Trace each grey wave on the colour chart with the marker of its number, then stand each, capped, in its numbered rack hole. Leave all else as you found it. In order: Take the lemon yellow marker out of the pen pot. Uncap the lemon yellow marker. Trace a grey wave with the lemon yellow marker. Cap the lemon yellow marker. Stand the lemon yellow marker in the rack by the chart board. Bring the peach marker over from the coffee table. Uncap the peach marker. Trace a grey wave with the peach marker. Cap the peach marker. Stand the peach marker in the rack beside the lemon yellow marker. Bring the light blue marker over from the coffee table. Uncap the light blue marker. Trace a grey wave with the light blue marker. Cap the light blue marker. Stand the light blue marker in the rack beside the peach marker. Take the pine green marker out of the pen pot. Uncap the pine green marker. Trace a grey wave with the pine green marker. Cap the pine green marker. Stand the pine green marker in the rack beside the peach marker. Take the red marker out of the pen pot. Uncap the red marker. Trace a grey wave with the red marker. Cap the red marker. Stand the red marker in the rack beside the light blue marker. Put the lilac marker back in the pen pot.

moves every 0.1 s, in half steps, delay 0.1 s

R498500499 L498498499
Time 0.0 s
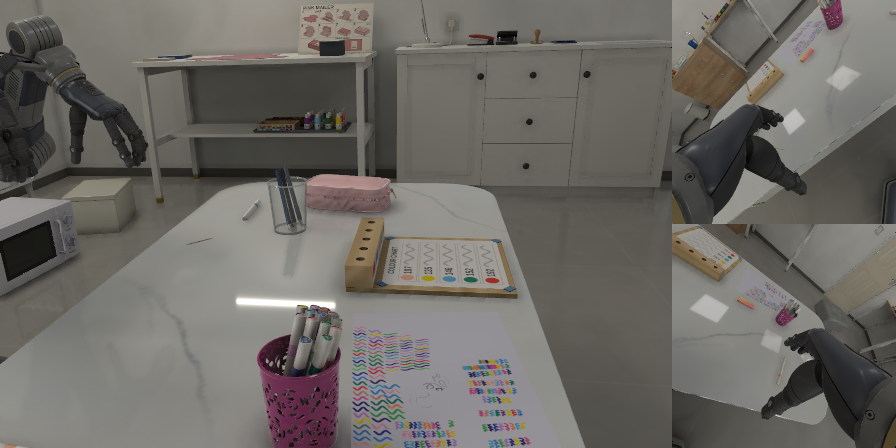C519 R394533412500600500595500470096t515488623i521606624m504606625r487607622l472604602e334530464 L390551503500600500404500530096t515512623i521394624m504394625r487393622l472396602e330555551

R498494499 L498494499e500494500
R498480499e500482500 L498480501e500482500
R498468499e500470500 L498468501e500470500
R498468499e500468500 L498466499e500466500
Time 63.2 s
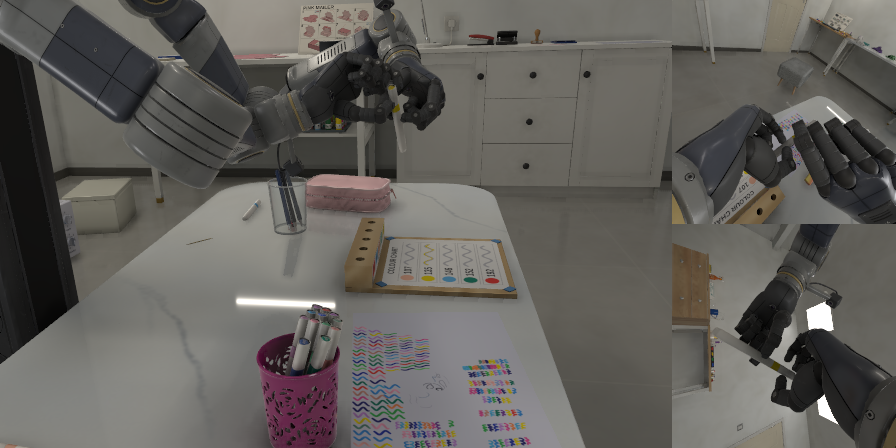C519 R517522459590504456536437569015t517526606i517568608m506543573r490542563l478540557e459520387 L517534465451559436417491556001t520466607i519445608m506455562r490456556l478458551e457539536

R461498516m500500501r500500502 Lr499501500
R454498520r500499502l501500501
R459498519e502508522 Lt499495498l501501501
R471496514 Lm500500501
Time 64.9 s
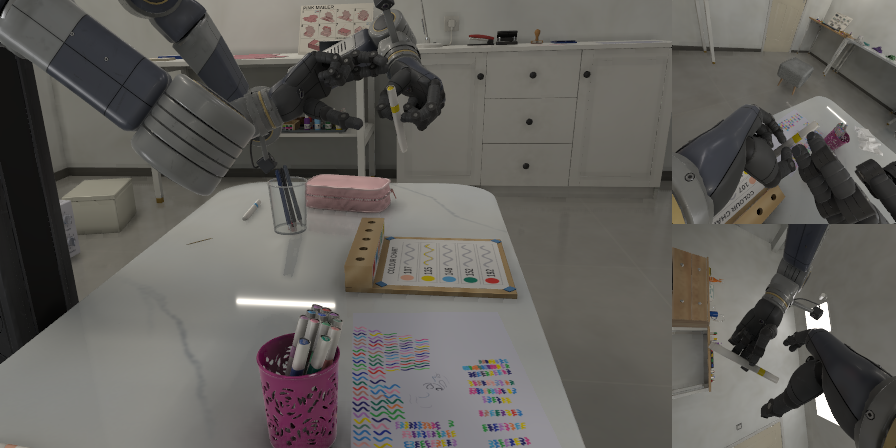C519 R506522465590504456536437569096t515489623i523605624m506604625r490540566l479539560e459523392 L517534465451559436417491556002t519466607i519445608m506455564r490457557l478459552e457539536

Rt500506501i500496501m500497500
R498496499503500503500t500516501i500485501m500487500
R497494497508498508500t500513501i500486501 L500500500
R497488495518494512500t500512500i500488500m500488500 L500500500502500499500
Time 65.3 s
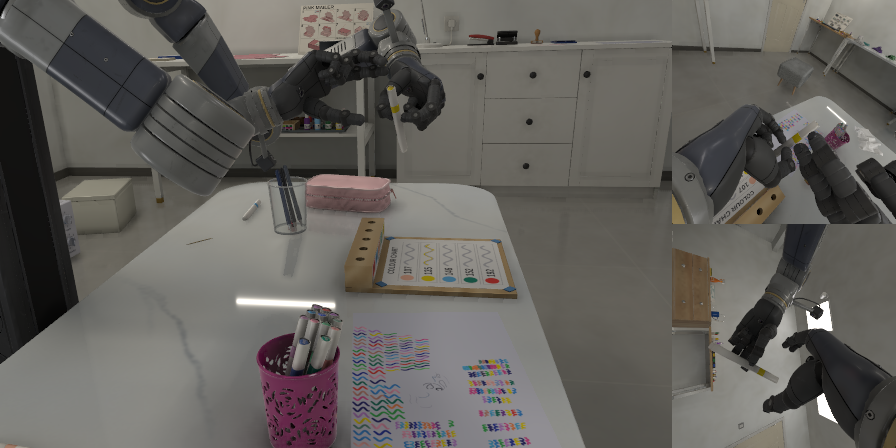C519 R506522465590506457537437568083t515499624i523596626m506598625r490540566l479539560e459523392 L517534465451559436417491556002t519466607i519445608m506455564r490457557l478459552e457539536

R497484495525494518500t500513500i500488500m500488500 Lt498495497
R496482493528492522500t500514500i500488500m500488500 L498498501502500499500
R498482492529492524500t500513500i500488500m500488500 L499498502502500499500
R498482492529492524500t500511500i500488500m500488500 Le504494509
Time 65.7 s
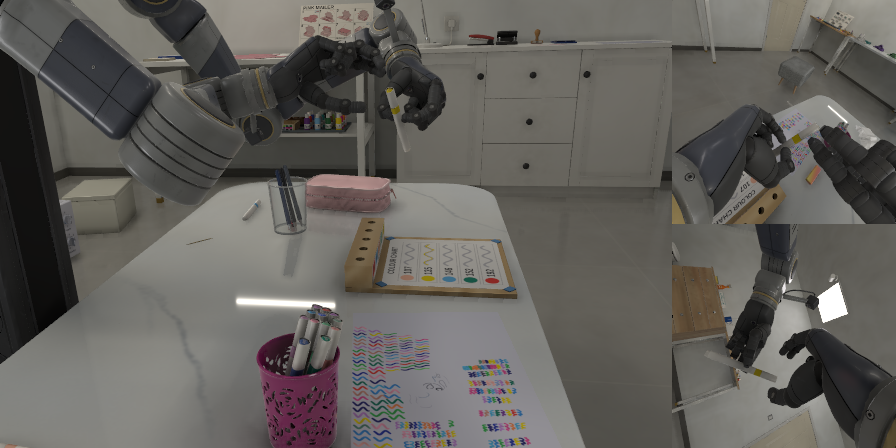C519 R505519464590527465544431558053t515514624i523581625m506583625r490540566l479539560e457524389 L517534466451560437417491556002t518466607i519445608m506455564r490457557l478459552e457539536

R496482493529492524500t500509500i500488500m500488500e491504482 L500500500502500499500
R496482491531492523500t500508500i500495500m500490500e489502482 L501500502
R497482490531492523500t500502500i500496500m500495500 L501498502502500499500
R497484490529492524500i500499500m501500500 L498498501503500497500
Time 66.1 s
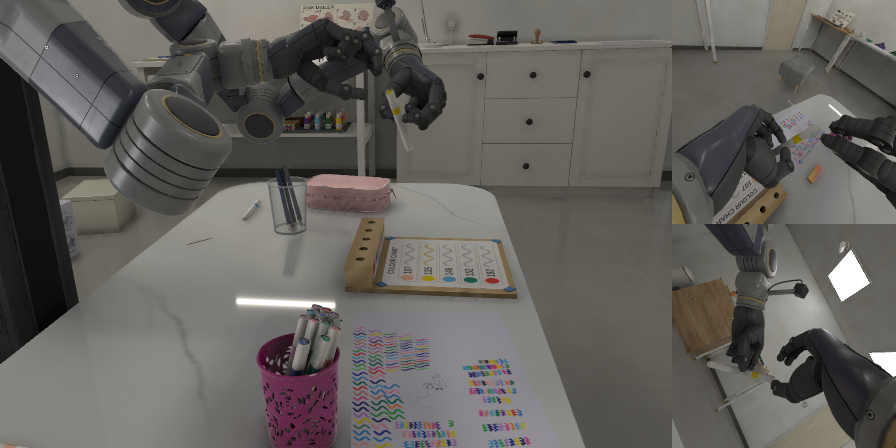C519 R505517463584550479554428544030t515525625i523569626m506569625r490540566l479539560e454526385 L518534466451561437417490556002t517466607i519444608m506455564r490457557l478459552e457538538

R498484492529492524500t500503499i500496499m500498499r500500499l500500499 L498500501
R501486489529492524500t500501500i500499500m500499500r499500500l500499500 L500498500502500499500
R505490488529492524500t500503500i500498500 L501498502
R507494488531492523500t500506499i500497500m500498500r500500498l501500498 L500498500502500499500
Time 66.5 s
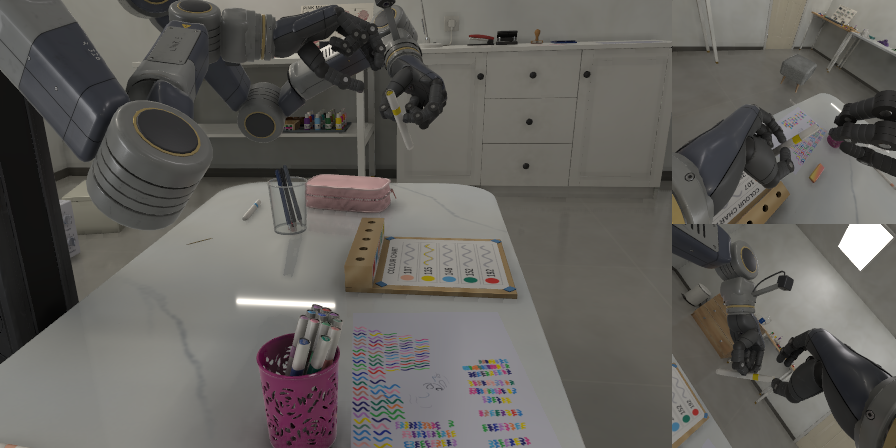C519 R505514461574568497565431532026t515526624i523567625m506568625r490540566l478539559e450528382 L518534466451562439417490555002t517466607i519444608m506455564r490457557l478459552e458538538

R509496485531492523500t500501500i500501500m500499500r501500500l501500500e478506473 L498500501
R511498485529492524500t500499500r500500501 L498500501502500499500
R512500484529492524500m500501500 L499498502504500499500
R512500484531492525500
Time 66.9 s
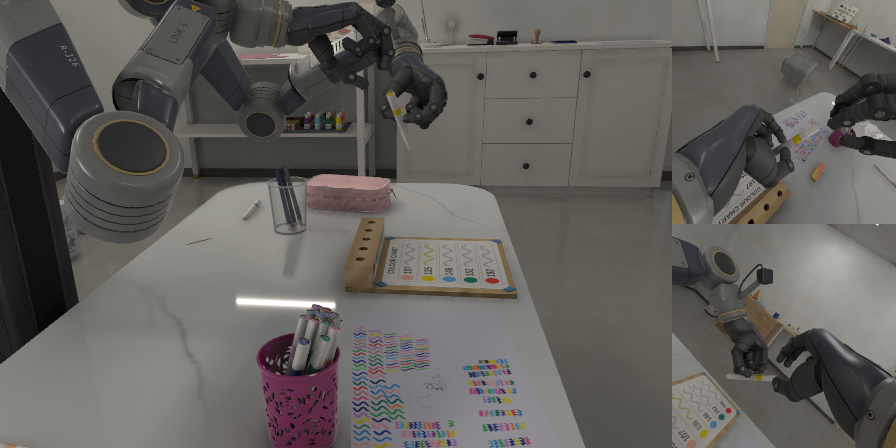C519 R507514460562577515574437523024t515528624i523567625m506567625r490540566l479539559e446529377 L518534467452563439417490555002t517466607i519444608m506455564r490457557l478459552e458537538

R512500484531492525500t500499500
R512502484529490524500 L500500500
R512504484529492524500e479498476
R512502484529492524500
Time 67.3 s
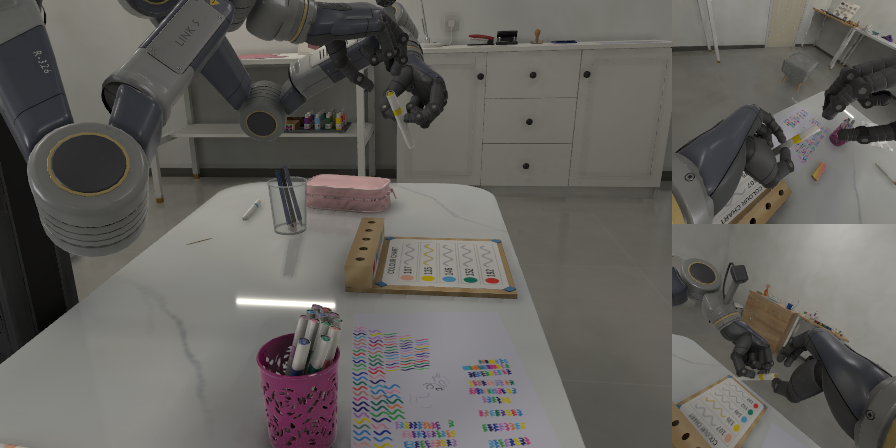C519 R510515457542581540585449514026t515527624i523568625m506568625r490540566l479539560e440531372 L518534467452564440417489555002t517466607i519444608m506455564r490457557l478459552e459537538

R511502487528492522500
R508502490523494517500
R504502493516496512500
hold
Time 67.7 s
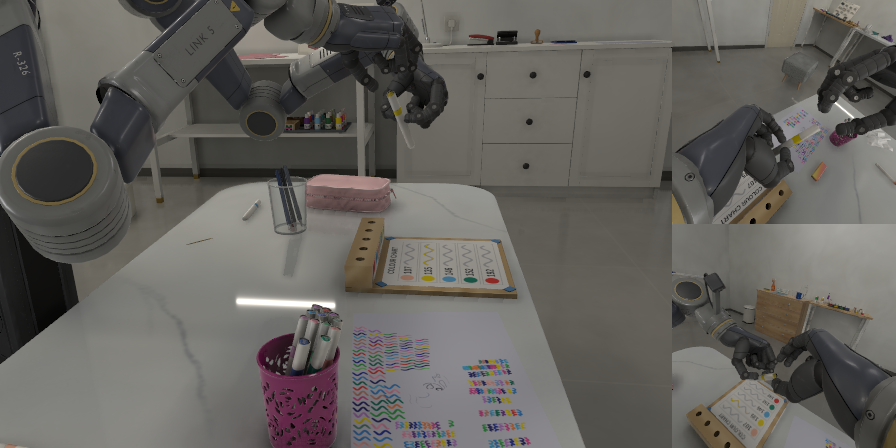C519 R512516455528577557591460509026t515527624i523568625m506568625r490540566l479539560e437531369 L518534467452564440417489555002t517466607i519444608m506455564r490457557l478459552e459537538

hold
R498498501500500500500
hold
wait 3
R499506502501500498500
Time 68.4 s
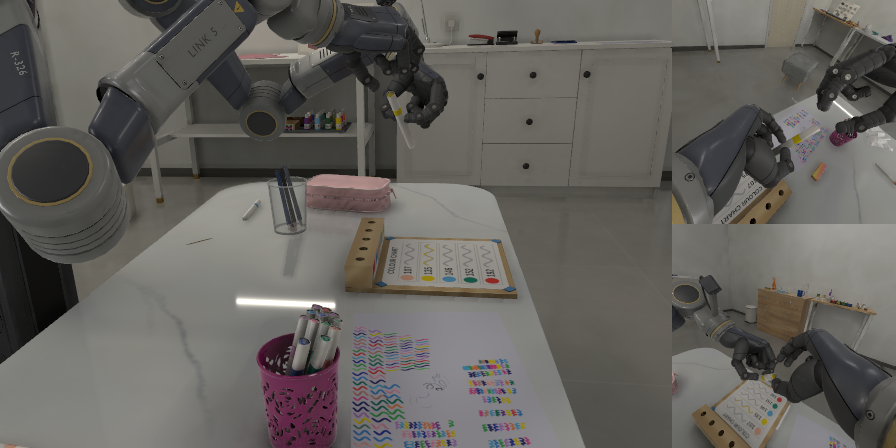C519 R512515454526577559592461509026t515527624i523568625m506568625r490540566l479539560e436531368 L518534467452564440417489555002t517466607i519444608m506455564r490457557l478459552e459537538

R497512503505502495500
R497518505508504492500
R498520507510504491500
R498520509508502492500
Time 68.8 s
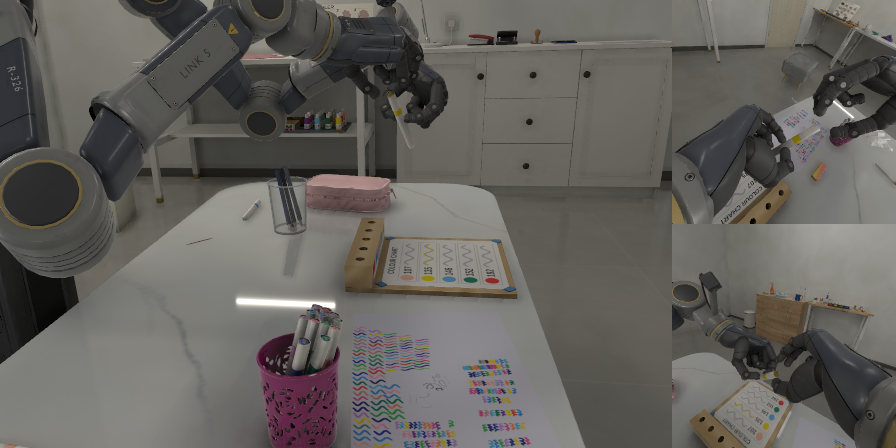C519 R512519456531573561590457506026t515527624i523568625m506568625r490540566l479539560e432535371 L518534467452564440417489555002t517466607i519444608m506455564r490457557l478459552e459537538

R501518510505502495500
R503516512
R505514513
R504510509
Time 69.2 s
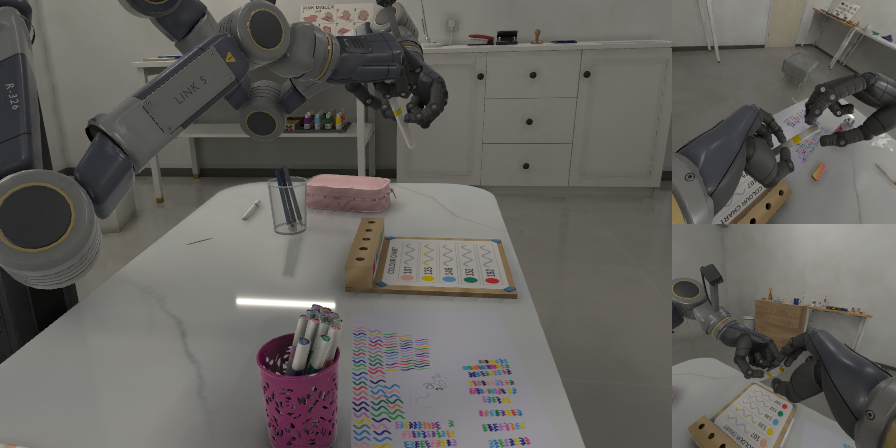C519 R513522458534570563589454503026t515527624i523568625m506568625r490540566l479539560e427540375 L518534467452564440417489555002t517466607i519444608m506455564r490457557l478459552e459537538

R502506506
hold
R499500502
Rt500503500i500496500m500497500
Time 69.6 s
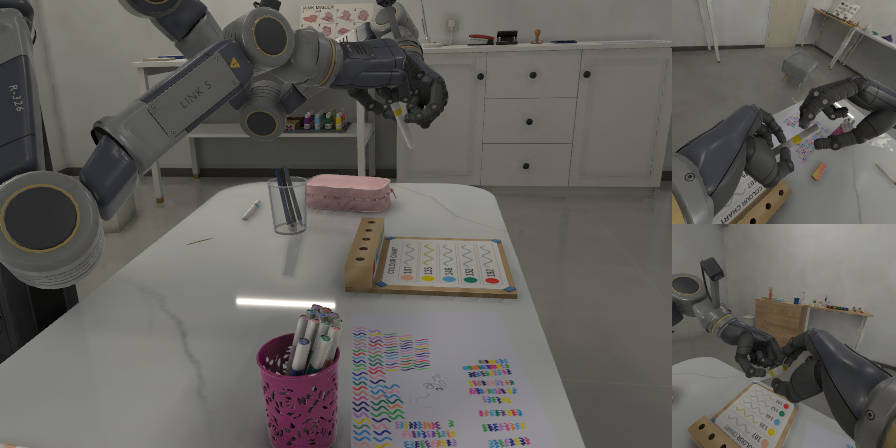C519 R513524459534570563589454503026t515527624i523568625m506568625r490540566l479539560e427541376 L518534467452564440417489555002t517466607i519444608m506455564r490457557l478459552e459537538

Rt500504500i500495500m500496500
Rt500504500i500495500m500496500
Rt500504500i500495500m500496500
Rt500503500i500495500m500496500
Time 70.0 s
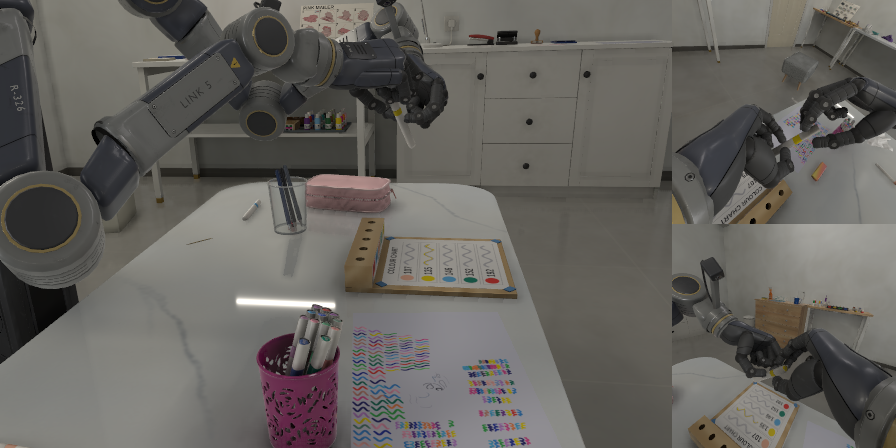C519 R514524460534570563589454503019t515530624i523563625m506564625r490540566l479539560e427541376 L518534467452564440417489555002t517466607i519444608m506455564r490457557l478459552e459537538

Rt500503500i500495500m500496500
Rt500503500i500495500m500496500
Rt500504500i500495500m500496500
Rt500504500i500494500m500496500
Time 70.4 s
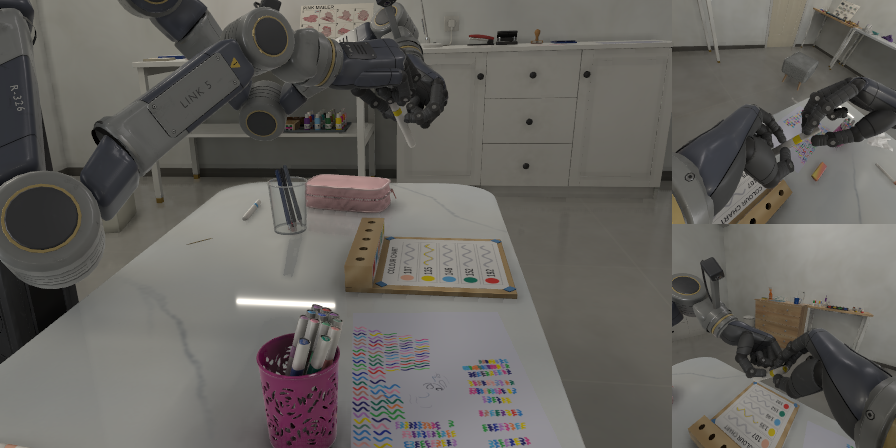C519 R514524459534570563589454503009t515534624i524557626m506559625r490540566l479539560e427541376 L518534467452564440417489555002t517466607i519444608m506455564r490457557l478459552e459537538

Rt500504500i500494499m500495500
Rt500501500i500498499m500499500 Lt501495499
Rt500506498i499498499m500499499r500500499l500500499
Rt501511496i499497498m500497497r500500497l500500497
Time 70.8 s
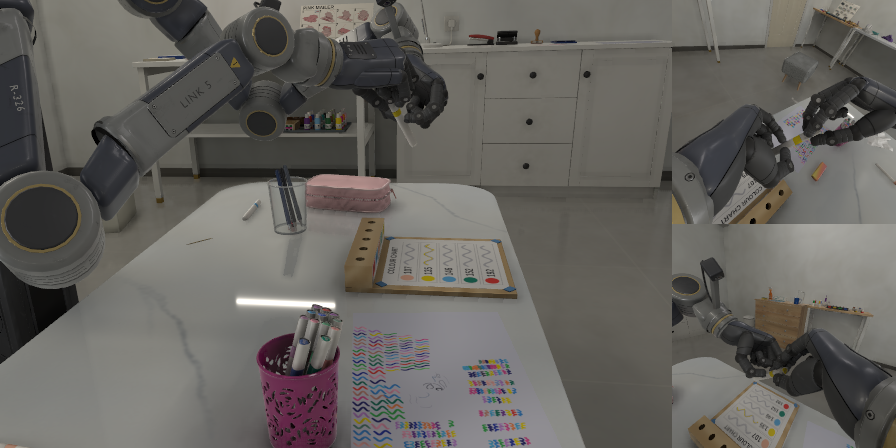C519 R514524459534570563589454503005t515535625i524553626m506556626r490540566l479539560e427541376 L518534467452564440417489555002t517466607i519444608m506455564r490457557l478459552e459537538

Rt501512496i499495498m500495497l501500497
Rr500500497
Ri498494498m499494498r500500497l501501497
hold
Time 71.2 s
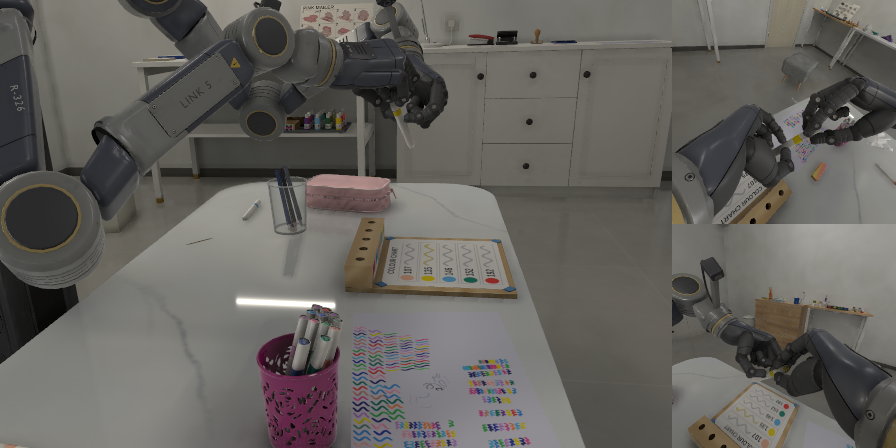C519 R514524459534570563589454503003t515537624i524553625m507557625r490540563l479539557e427541376 L518534467452564440417489555002t517466608i519445608m506455564r490457557l478459552e459537538

Rt501508497m499495498r500500497l500500498
Rm500496498r500501497l500500498
Rt501509497l500500498
Rr500501497l500501498
Lt501496498i501504498
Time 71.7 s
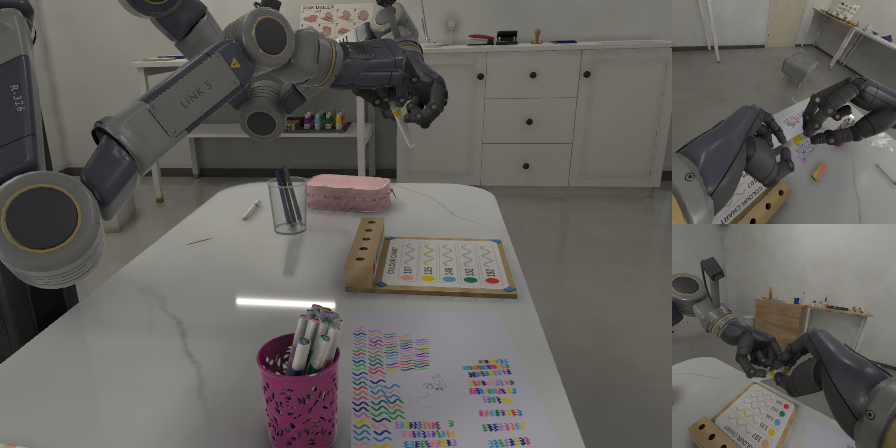C519 R514524459534570563589454503003t515537624i523553625m506556625r490540559l479540553e427541376 L518534467452564440417489555002t517466608i519445608m506455564r490457557l478459552e459537538

Rt501510497m500495498r500501498l500501499 Lt500499499i500501499
Rl500501499 Lt500501500i500499500
Rr500501499 Lt500502500i500498500
Rr500501499l500501499 Lt500504500i500496500
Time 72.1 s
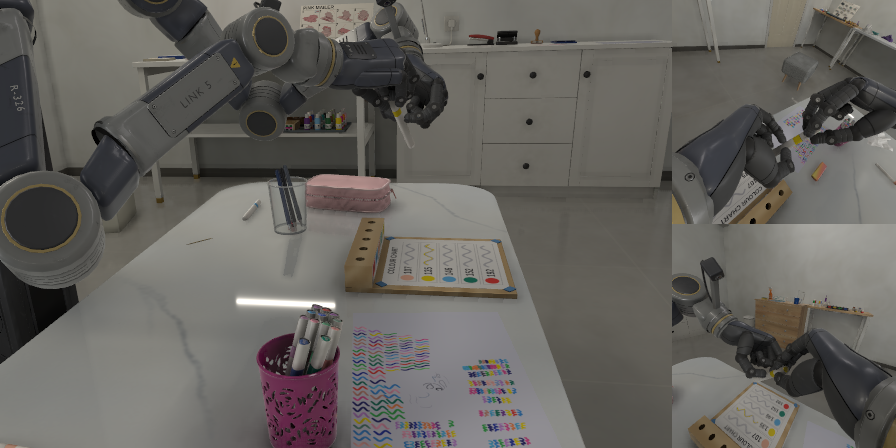C519 R514524459534570563589454503003t515537624i523553625m506556625r490542557l478541551e427541376 L518534467452564440417489555003t517467608i519444608m506455564r490457557l478459552e459537538

Lt500507501i499491500m500501503r500500502l500500502
Lt500506499i499490500m500501505r500502504
Lt500503499i499493500m500501507r500500504l501502505
Lm500500506r500502505l500501503
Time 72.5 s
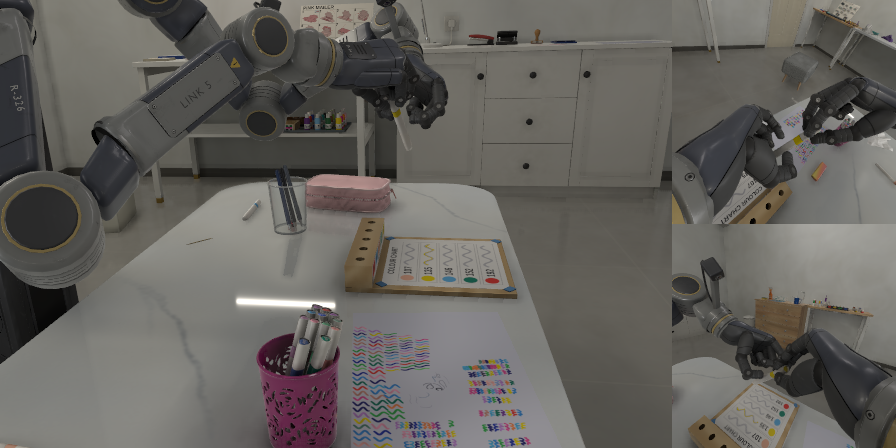C519 R514524459534570563589454503003t514537624i523553625m506556625r490542556l478542551e427541376 L518534467452564440417489555014t518474607i518434608m506456568r490458560l478459554e459537538

Lm500500505r500501505l500500503
L498498501l500500502
L502492506
L510484514m500500501
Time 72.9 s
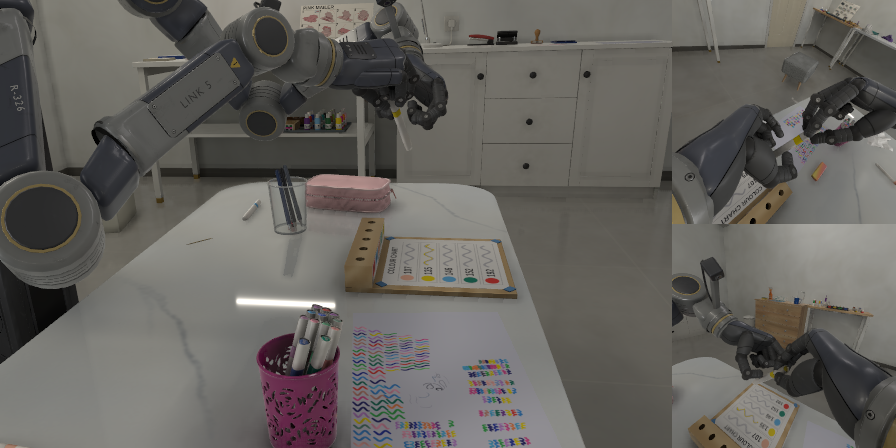C519 R514524459534570563589454503003t514537624i523553625m506556625r490542556l478542551e427541376 L518534467452564440417489555014t518474607i517433608m506456574r490460565l478460558e459537538

R499500502t503510497r499501500 L517472527l501500501
R499504511496498501500 L522462538
R496512534486494504500e541482500 L522454552
R495520559477490506500e567470510 L519450565l500501501
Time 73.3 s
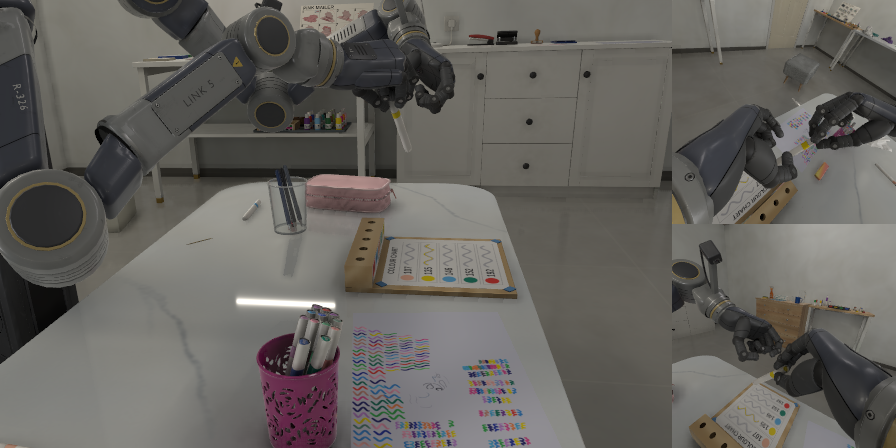C519 R514525461532572562589455505003t515537624i523553625m506556625r490543556l478542551e428541376 L523527474452564440417489555014t518474607i517433608m506456574r490460566l479460559e462533540

R494526580469488508500e588458527 L518448576
R493532593463486510500e600446544 L513450575
R493536599462486512500e601440563 L507462558
R493536601462486512500 L504474538
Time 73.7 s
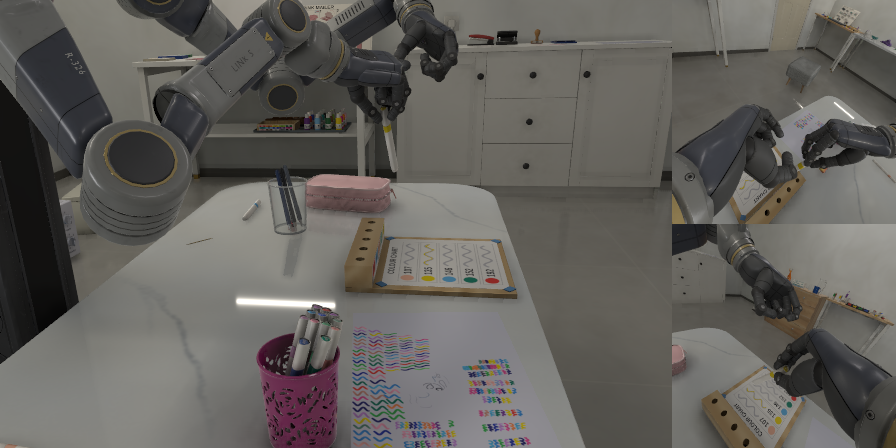C519 R512532479521587544591465524003t515537624i523553625m506556625r489543556l478542551e446532382 L526517490452564440417489555014t518474607i517433608m506456574r490460566l478461560e466526547

R493534599461484510500 L503486518
R493534599461484510500
R492536597463484510500e549438609
R492538589467486509500e530446608
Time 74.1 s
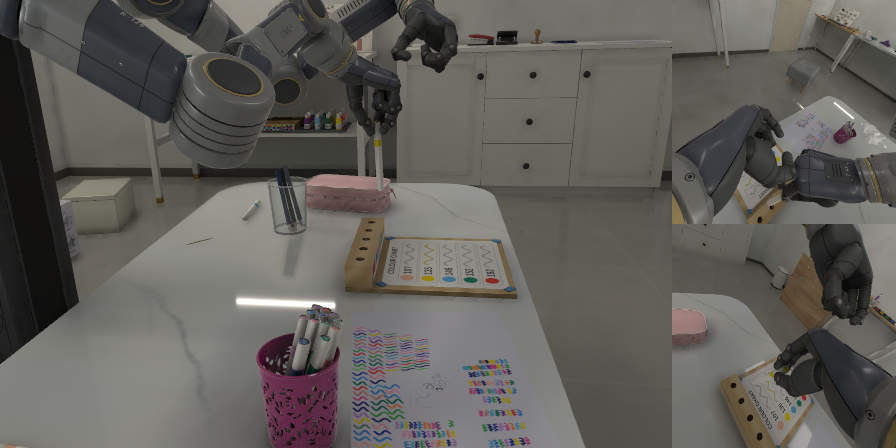C519 R511541500509598518589484543003t515537624i523553625m506556625r489543556l478542551e464518402 L527514494452564440417489555014t518474607i517433608m506456574r490460566l478461560e467523549

R492542566475490507500e510468586
R495544543485494504500e499488558
R497538519492496502500
R499528502
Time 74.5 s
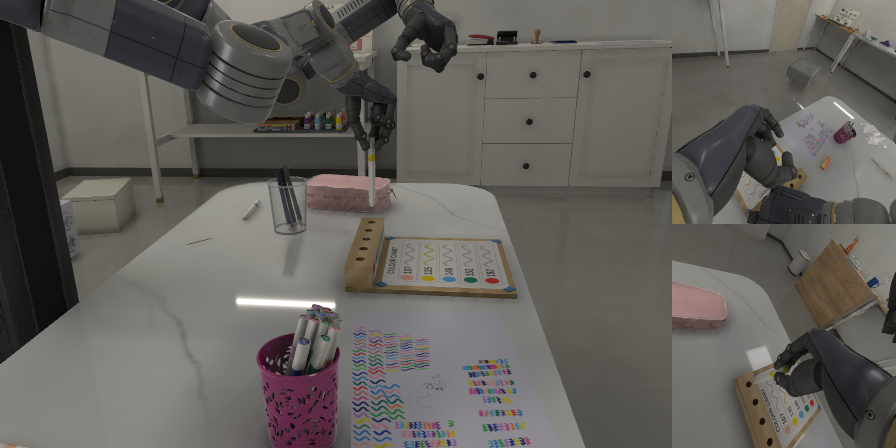C519 R510551513504600501586496550003t515537624i523553625m506556625r489543556l478542551e467510421 L527515494452564440417489555014t518474607i517433608m506456574r490460566l478461560e467523549

R497514497
hold
hold
hold
hold
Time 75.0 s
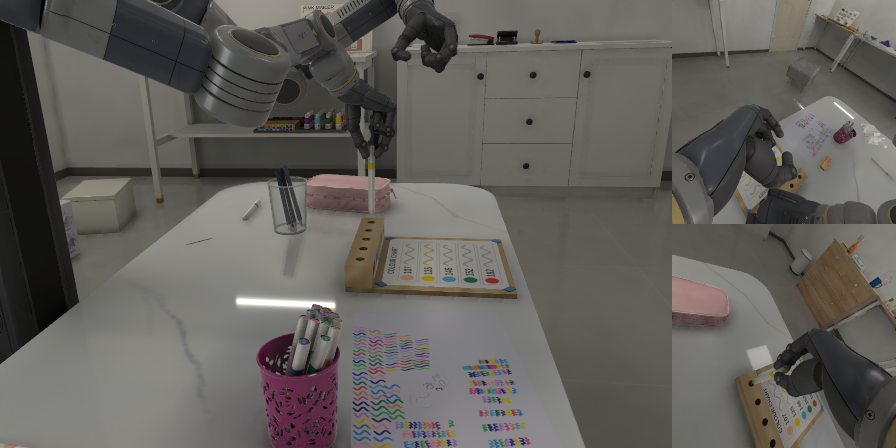C519 R509553513504600501586496551003t515537624i523553625m506556625r489543556l478542551e467512422 L527515494452564440417489555014t518474607i517433608m506456574r490460566l478461560e467523549

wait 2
R498504499
R498510499
R498512499
R498510499
hold
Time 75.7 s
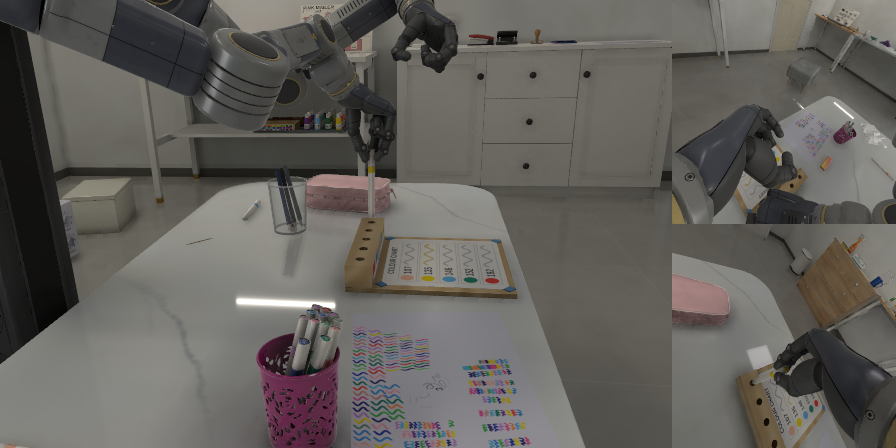C519 R509555513504600501586496551003t515537624i523553625m506556625r489543556l478542551e466513422 L527515494452564440417489555014t518474607i517433608m506456574r490460566l478461560e467523549

R498500499
hold
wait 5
R498500499m499494497
R497500497501500498500
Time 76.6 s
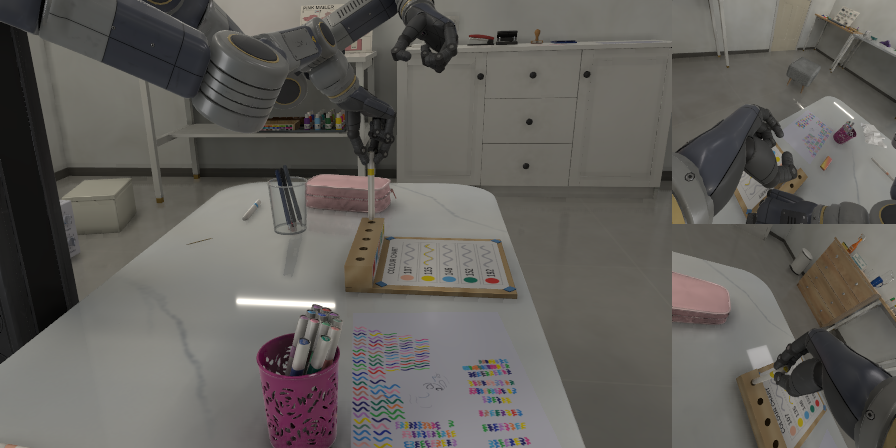C519 R509556513504600501586496551003t515537624i523553625m506556625r489543556l478542551e466513422 L527515494452564440417489555014t518474607i517433608m506456574r490460566l478461560e467523549

R495500497
R498504499
R498506499
R498506499
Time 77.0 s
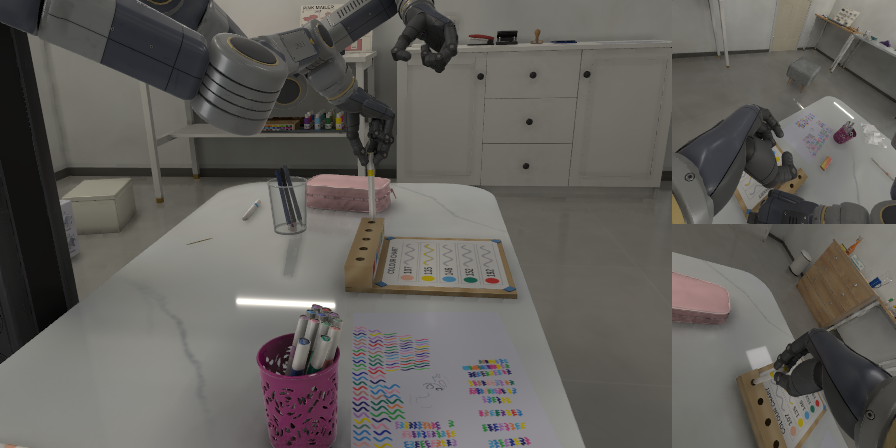C519 R509557513505600502586495551002t515537624i523553625m506556625r489543556l478542551e466514421 L527514493452564440417489555014t518474607i517433608m506456574r490460566l478461560e467523549

R498506499
R498506499
R498504499
hold
